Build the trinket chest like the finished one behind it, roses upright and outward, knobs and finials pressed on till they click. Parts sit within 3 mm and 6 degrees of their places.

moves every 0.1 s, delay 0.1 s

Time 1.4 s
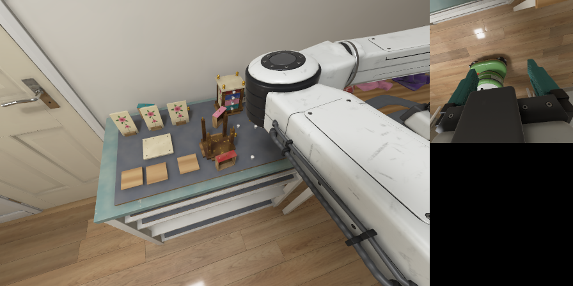C553 R606585306500600500597500526094e524538304

hold
R500497500
R500490500e500491500
R500482499e500482500
R500476499e500477500
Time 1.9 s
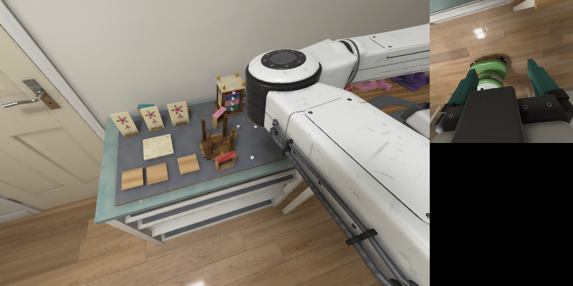C553 R606585306500600500597500526094e524537304

R500475500e500477500
R500475500e500477500
R500481500e500479500
R500489499e500486500
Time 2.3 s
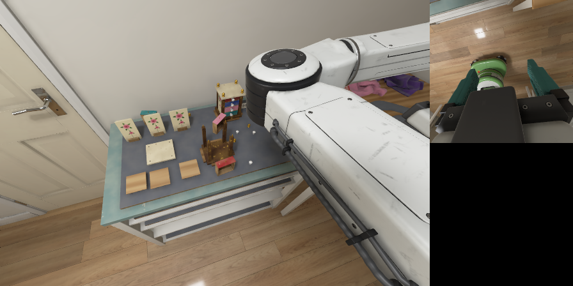C553 R606584306500600500597500526094e524538304

hold
R500499500e501499500
hold
hold
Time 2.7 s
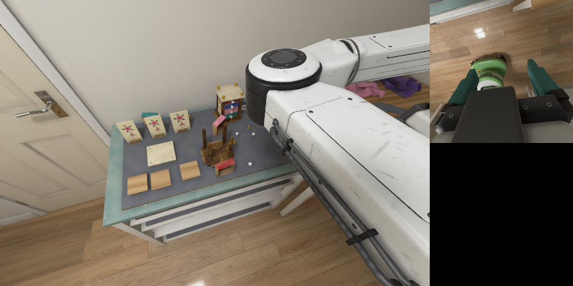C553 R606585306500600500597500526094e524537304

hold
B501502500
B505506501
B511512501
B517518501
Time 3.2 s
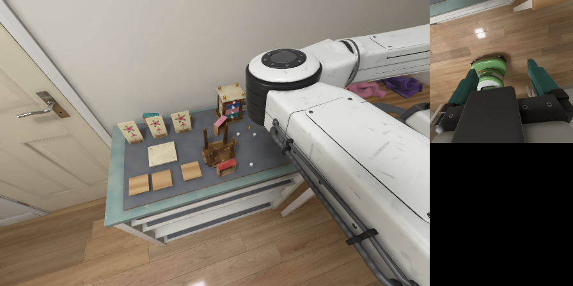C553 R606585306500600500597500526094e524537305

B521524502
B525529503
B528533503
R500500500 B531536503
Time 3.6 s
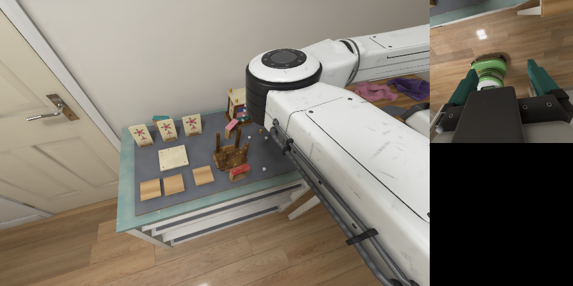C553 R606585306500600500597500526094e526537304

B534538503
B536540504
B536541504
B535540503
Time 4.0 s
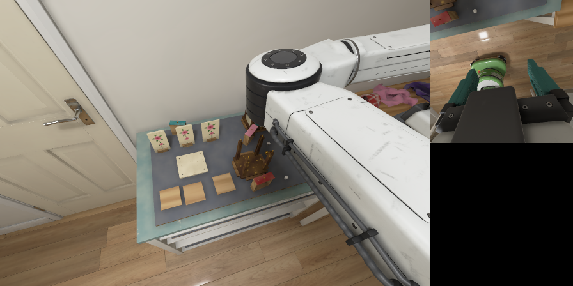C553 R606585306500600500597500526094e527537303

B534539503
B532537504
B530534503
B526530503
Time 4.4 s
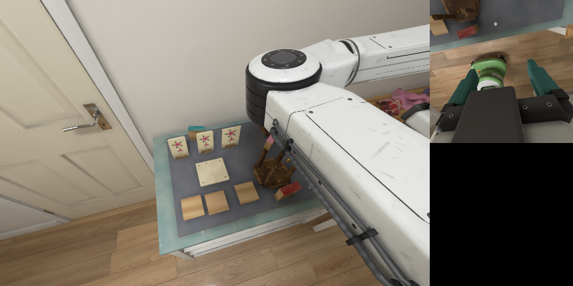C553 R606585306500600500597500526094e527537303

B522525502
B518520502
B513514501
B507508501
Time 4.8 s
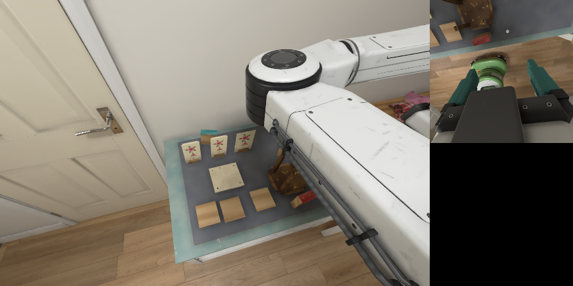C553 R606585306500600500597500526094e525537304

hold
hold
hold
hold
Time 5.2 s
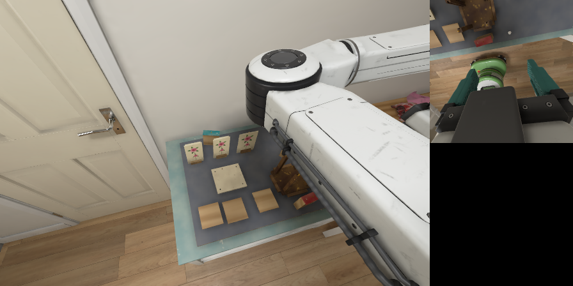C553 R606585306500600500597500526094e524537304

R490503503500500500460
R478507508500500500460
R463512513500500500460
R453515517
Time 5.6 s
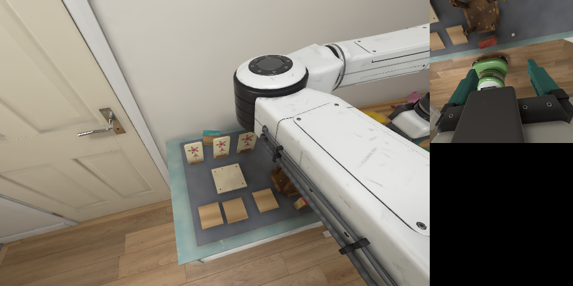C553 R597588309500600500597500526094e516540301

R446517519e453506473
R444517519500501500460
R444517520500505500460
R444518520500509500460
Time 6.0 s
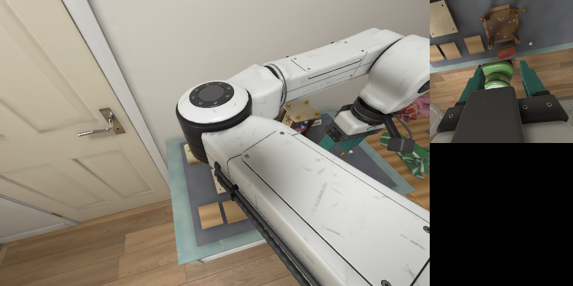C553 R577594316500600500597500524063e501542292

R444518520500514500466e467502469
R443518520500518500500e472500471
R443518520500520500500e476500473
R444518520500522500500e480500476
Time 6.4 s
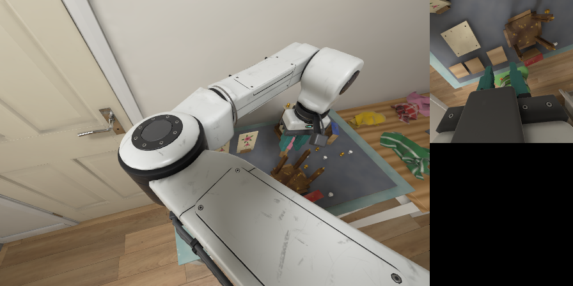C553 R552602324501600499600499503027e486544278

R444518520500524500500
R444518520500525500500
R444518520500526500500
R444518519500527500500
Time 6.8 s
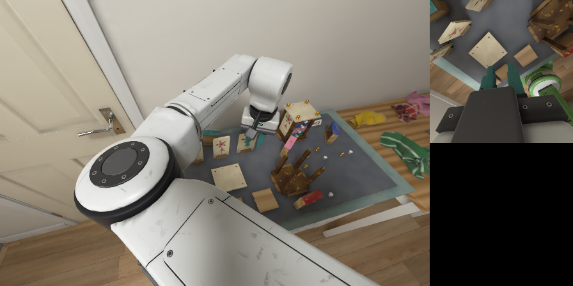C553 R528610333501600498595499468024e479545269

R444519519500529500500e496500494
R444519520500530500500e499500498
R444518520501531500500e501502501
R445519519500532499500
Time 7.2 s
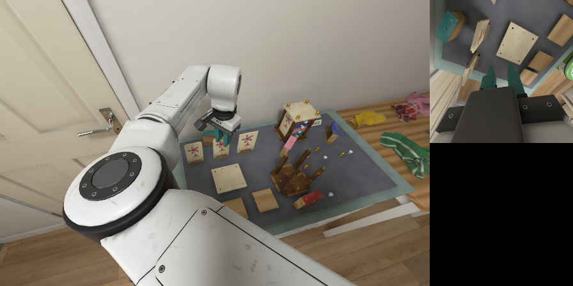C553 R504619341501600497573498432024e477546266

R447518519500532499500
R452517518500531500500
R464514513501524500500
R477511509501517500500
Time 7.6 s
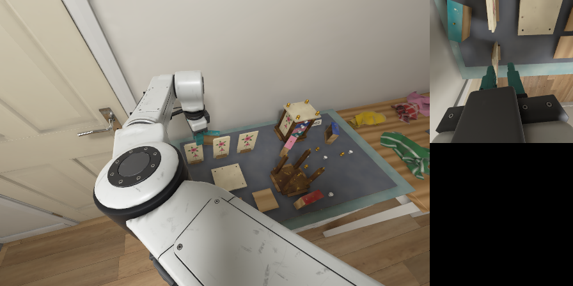C553 R482626349501600496537496407024e481549270

R489506505
R497501502500503501500
hold
hold
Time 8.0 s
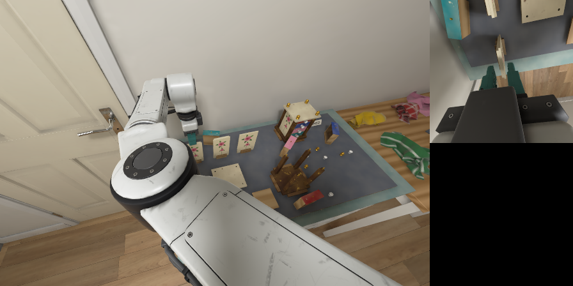C553 R477628350501600496526496404024e483550272

R501511500
R501521499
R501524499
R500519499501501500476
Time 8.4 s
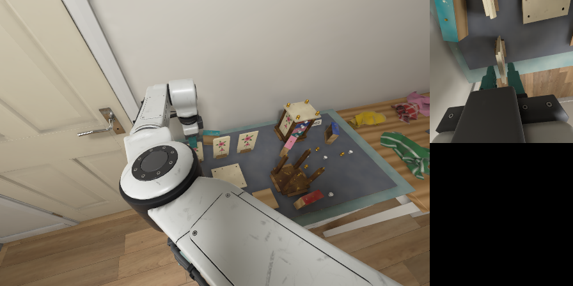C553 R477635350501600496526496404024e485554273

R501511499
R500503500500500500500
R500500500
hold
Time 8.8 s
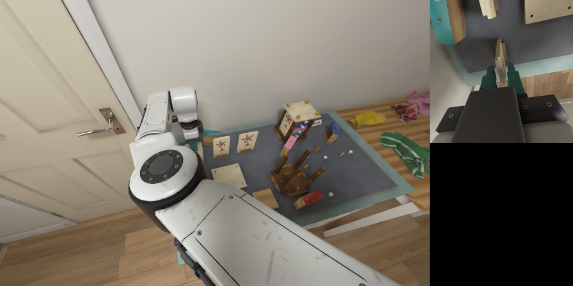C553 R477638350501600497525497403023e486556273

hold
R500499500
hold
hold
hold
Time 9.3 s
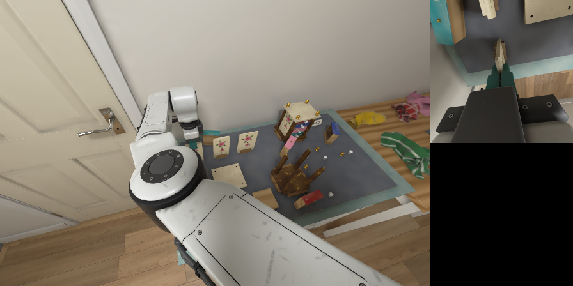C553 R477638350501600497526497403007e486556273

hold
R500489500e496492499
R501478500e492485497
R505471497
R513471493500499500500
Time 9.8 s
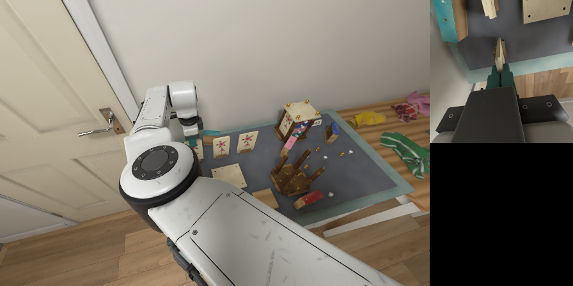C553 R478632350501600497526497403007e484553273

R525467490500495500500
R538464487500489500500
R548465486500483500500e490483492
R552468487500478500500e494482497
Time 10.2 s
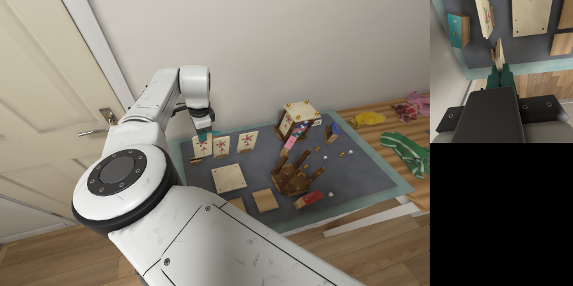C553 R490618345500600498536498407007e478546267

R555472487500476500500
R557474487500475500500
R558476488500474500500
R559478489500474500500e509493515
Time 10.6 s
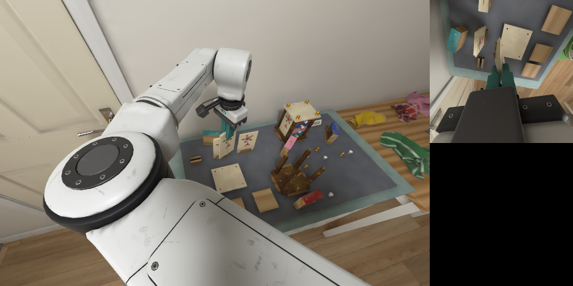C553 R517605339500600499570499429007e477540268

R560481490500474500500e513492520
R560482490500474500500e516495522
R560484490500473500500e520497525
R560486491500473500500e523496527
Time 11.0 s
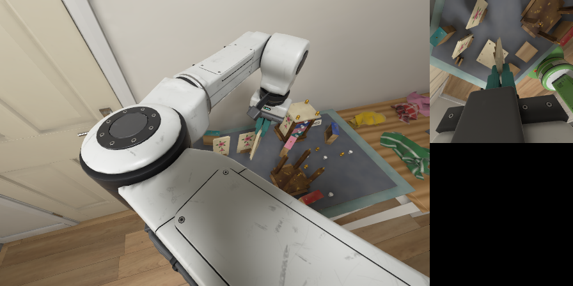C553 R539599336500600499590500455007e482538274

R560487491500473500500e527497529
R561489492500473500500e531497530
R561492492500474500500
R561495493501474500500
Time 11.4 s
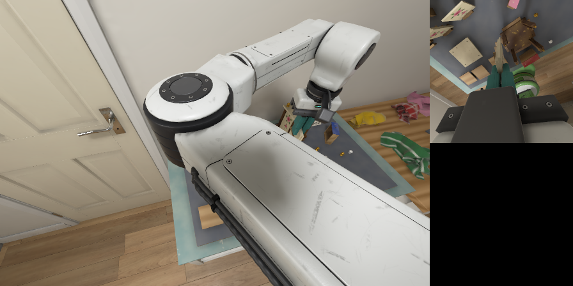C553 R565594332500600499600500493007e493536287

R556500494501476499500
R548504495500480499500e533503520
R533509496500489500500e526503514
R520511498500496500500
